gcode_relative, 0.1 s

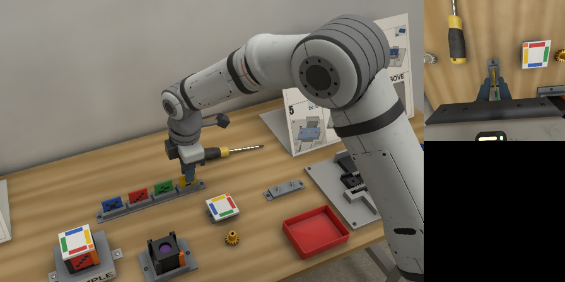R 521 323 858, 0 0 -100, -98 -19 0, 18. Camera -118 400 1584, 70 -15 -69, -21 -98 0

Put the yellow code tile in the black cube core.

G91 G1 X-0.1 Y-0.2 Z-0.8
